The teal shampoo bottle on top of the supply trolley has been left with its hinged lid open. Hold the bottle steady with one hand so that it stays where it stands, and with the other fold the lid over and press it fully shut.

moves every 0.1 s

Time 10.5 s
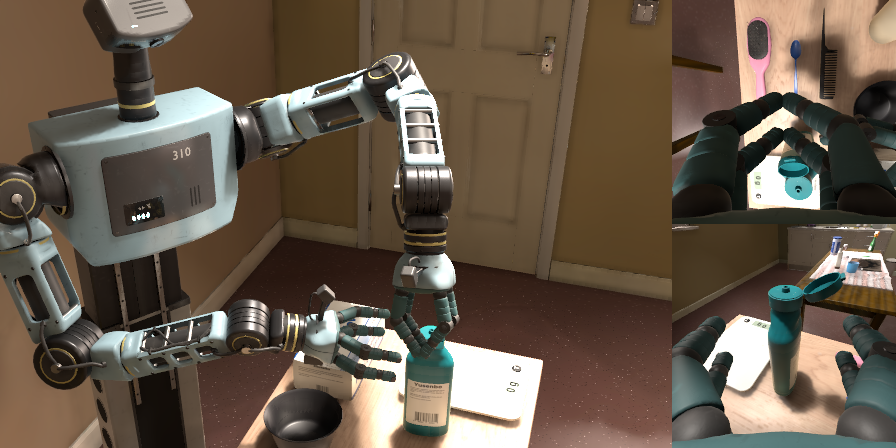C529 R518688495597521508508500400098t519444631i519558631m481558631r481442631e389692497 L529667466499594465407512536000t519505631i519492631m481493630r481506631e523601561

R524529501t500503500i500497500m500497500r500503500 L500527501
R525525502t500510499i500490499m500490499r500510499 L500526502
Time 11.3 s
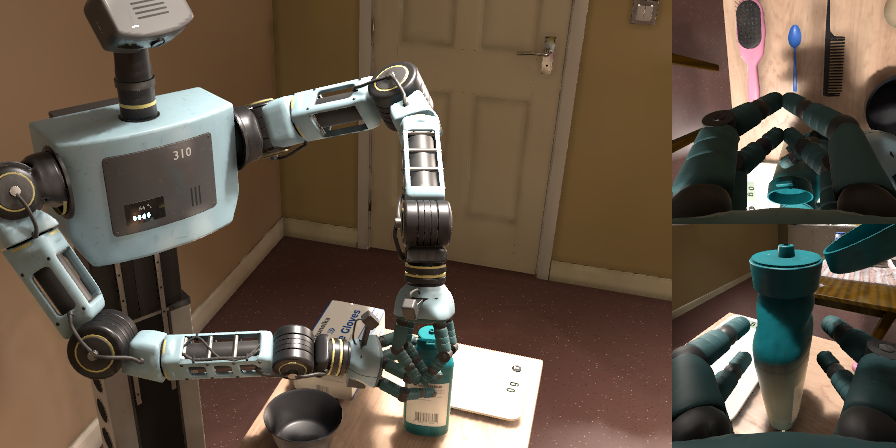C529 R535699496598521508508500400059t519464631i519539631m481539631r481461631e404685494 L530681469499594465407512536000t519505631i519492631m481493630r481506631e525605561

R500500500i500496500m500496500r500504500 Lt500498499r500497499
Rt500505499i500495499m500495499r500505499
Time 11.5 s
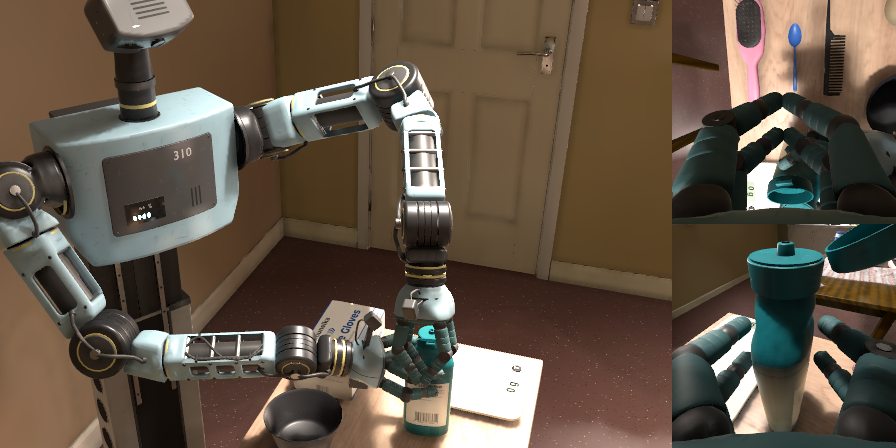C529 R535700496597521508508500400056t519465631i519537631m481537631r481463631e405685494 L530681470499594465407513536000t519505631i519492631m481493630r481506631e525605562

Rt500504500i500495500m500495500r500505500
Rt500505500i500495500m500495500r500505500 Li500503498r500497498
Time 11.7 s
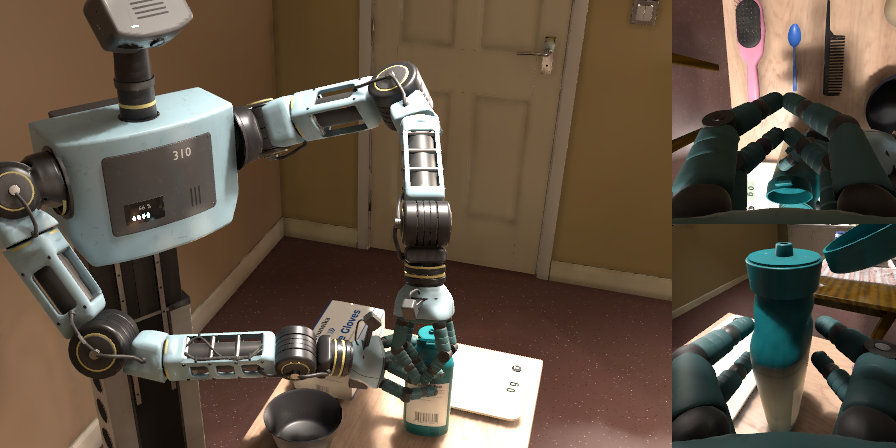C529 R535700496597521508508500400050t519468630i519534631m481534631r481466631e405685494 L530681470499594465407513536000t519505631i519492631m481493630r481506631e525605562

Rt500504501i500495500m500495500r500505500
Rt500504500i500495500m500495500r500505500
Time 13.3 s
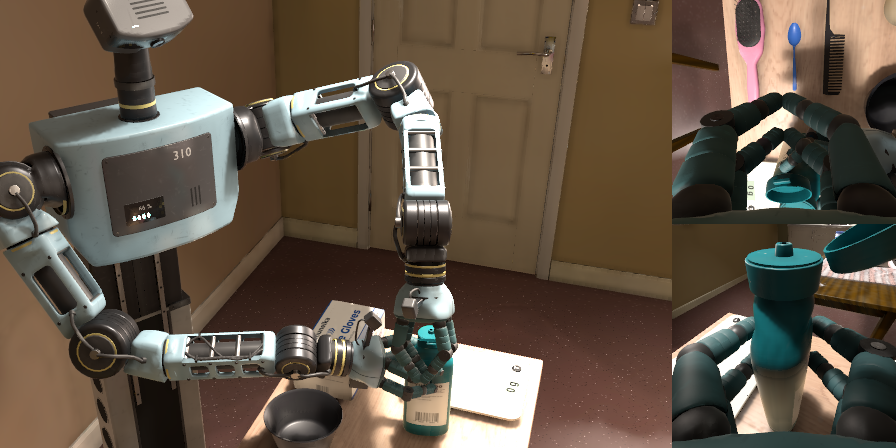C529 R535700496597521508508500400040t519474630i519530631m481529631r481472631e405685494 L530681471499594465407513536000t519505631i519492630m481493630r481507630e525605562

R498498501 L500485519
L500479518e503495519
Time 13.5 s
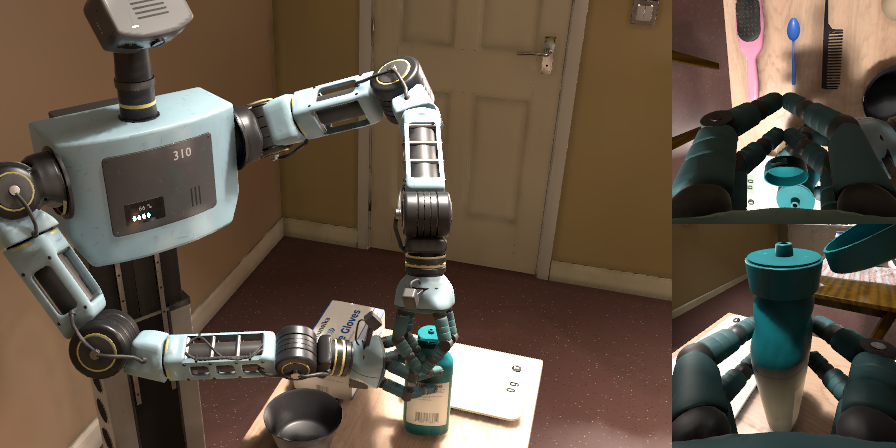C529 R535700496597521508508500400040t519474630i519530631m481529631r481472631e405685494 L530678474499594465407513536000t519505631i519492630m481493630r481507630e526604566

L500477518501500500500e503496519
L501478519
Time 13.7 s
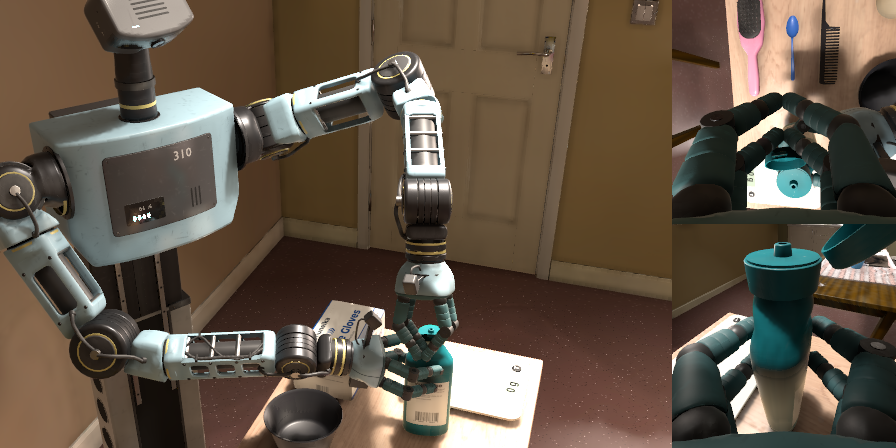C529 R535700496597521508508500400040t519473630i519530631m481528631r481472631e405685494 L531674477499594465407513536000t519505631i519492630m481493630r481506630e527603569

L502481522
L502485525r500497499
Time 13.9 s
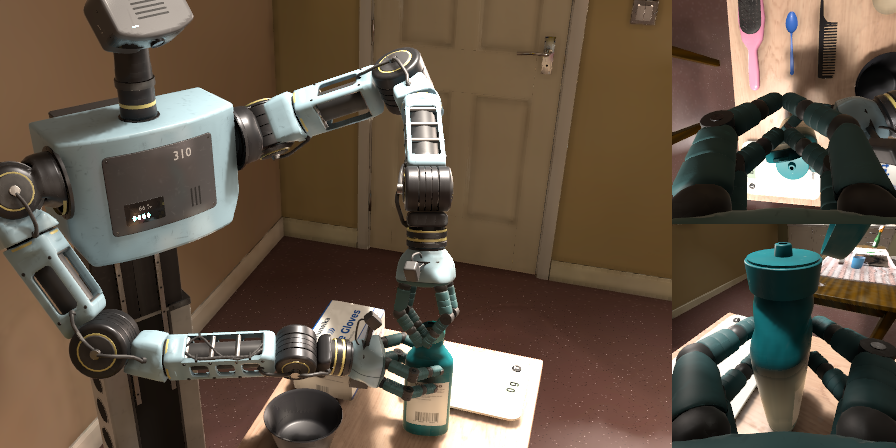C529 R535700496597521508508500400040t519474630i519530631m481528631r481472631e405685494 L531671481499594466407512535000t519505631i519492630m481493630r481507630e527602573

L504490527
L504495528
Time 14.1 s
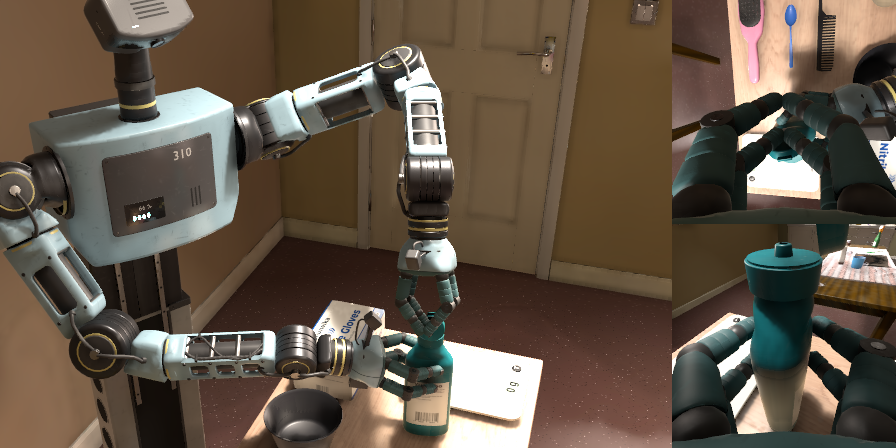C529 R535700496597521508508500400040t519474630i519530631m481529631r481472631e405685494 L532670485499594465407513536000t519505631i519492630m481493630r481507630e528602578

L505502527
L504508525
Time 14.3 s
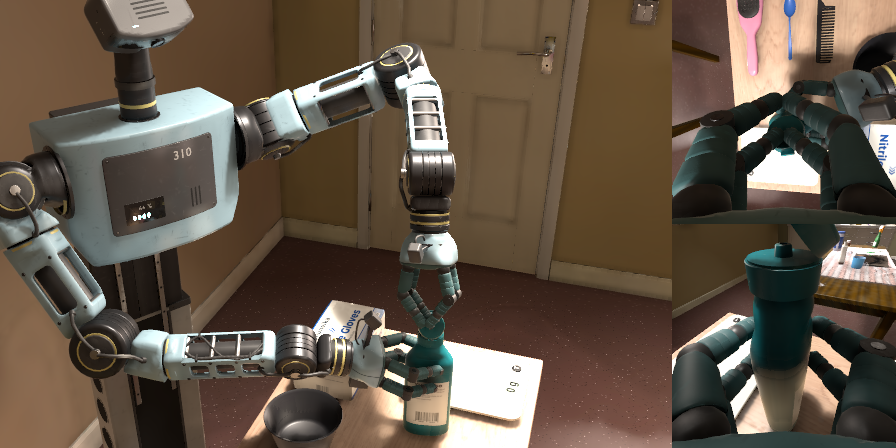C529 R535700496597521508508500400040t519474630i519530631m481528631r481472631e405685494 L533670490499594466407512536000t519505631i519492630m481493630r481507630e528602583

R498499500 L503512519
L501514514
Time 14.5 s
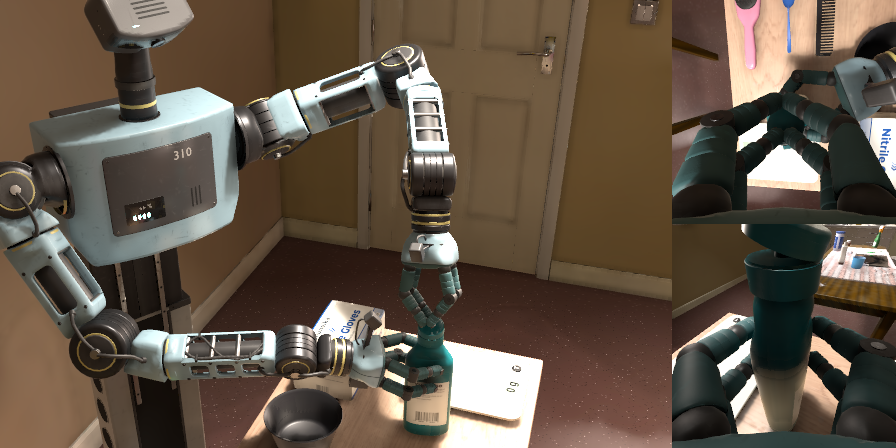C529 R535700496597521508508500400040t519474630i519530631m481528631r481472631e405685494 L534672493499594466407512535000t519505631i519492630m481493630r481507630e529603586

L500514508
L498513503
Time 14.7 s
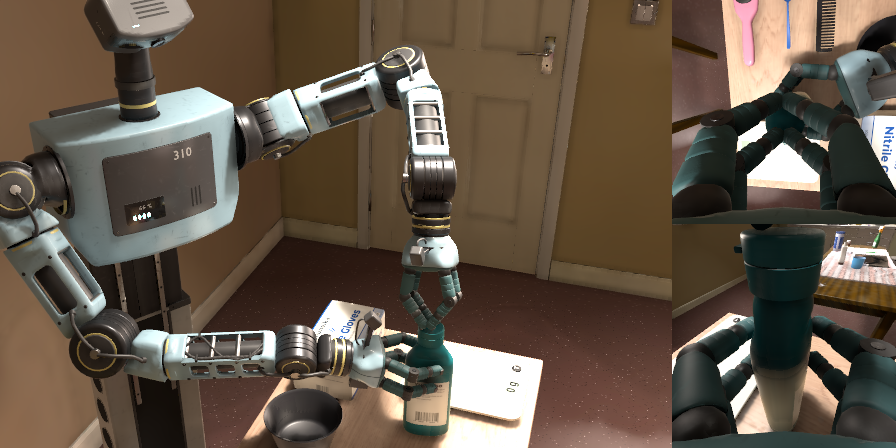C529 R535700496597521508508500400040t519474630i519530631m481529631r481472631e405685494 L534674494499594465407512536000t519505631i519492630m481493630r481505629e529604587

L498512501e500499495
L499514500e499497493
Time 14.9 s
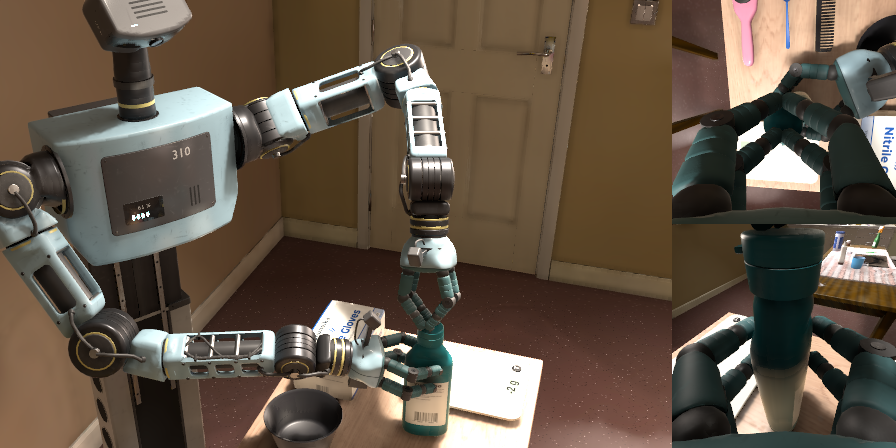C529 R535700496597521508508500400040t519474630i519530631m481529631r481472631e405684494 L534675494500594466407513536000t519505631i519492630m481492630r481504628e529604587

L501514500
L501514500m500504499
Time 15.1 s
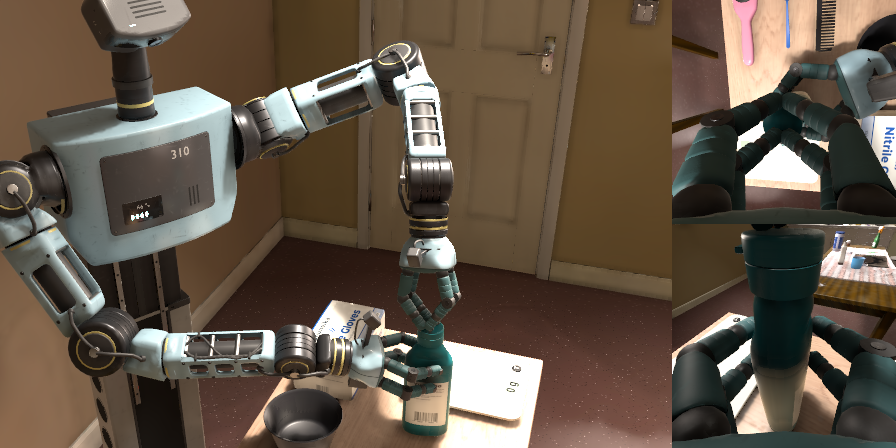C529 R535700496597521508508500400040t519474630i519530631m481529631r481472631e405684494 L534675494500594466407513536000t519505631i519492630m481492630r481504628e528603586

Lr500500501
hold
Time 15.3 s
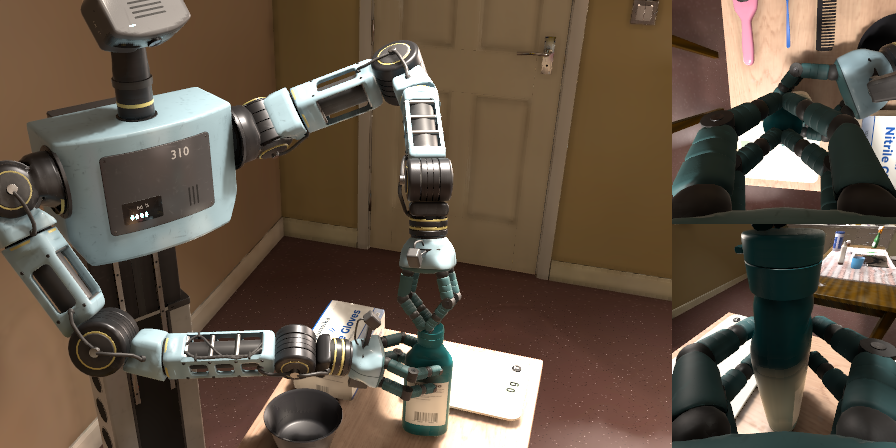C529 R535700496597521508508500400040t519474630i519530631m481529631r481472631e405684494 L534675494500594466407513536000t519505631i519492630m481492630r481504628e528603586

hold
L501505500
Rt500508498i500484496m500484496r500514496 L501495500
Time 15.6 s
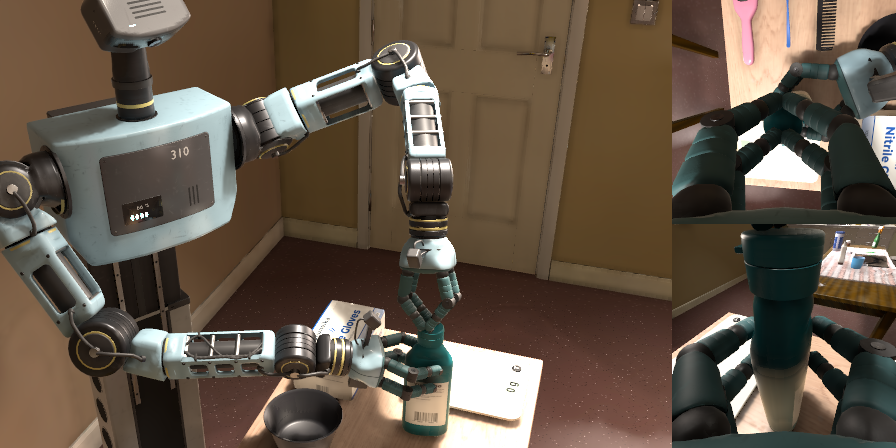C529 R535700496597521508508500400040t519474630i519530631m481529631r481472631e405684494 L534675494500594466407513536000t519505631i519492630m481492629r481504628e528602586

Rt500503499i500495499m500495499r500505499 L501483501m500503500r500500501
Rt500499500i500501500m500501500r500499500 L499471502m500503499
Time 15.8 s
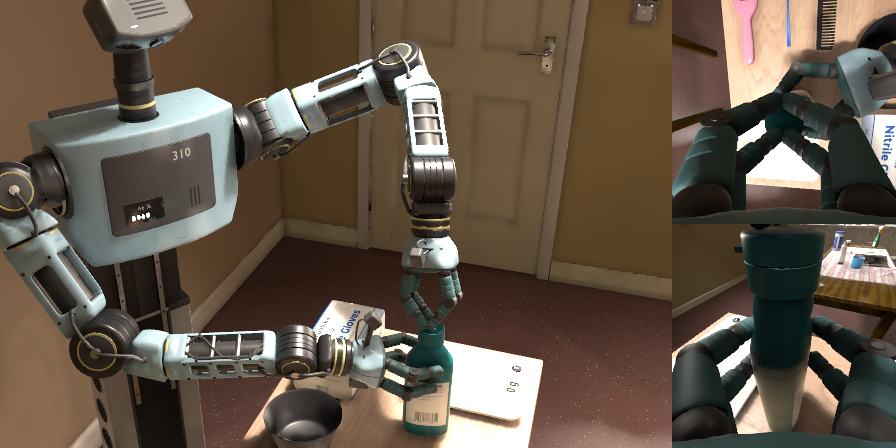C529 R536700496597521508508500400041t519473630i519530631m481529631r481471631e405685494 L535674494500594467407512536000t519505631i519492630m481492630r481506629e528602586

Rt500497500i500503500m500504500r500497500 L497459506
R495498502t500495500i500505500m500505500r500495500 L496454510t500499499i500503499m500502499r500499500
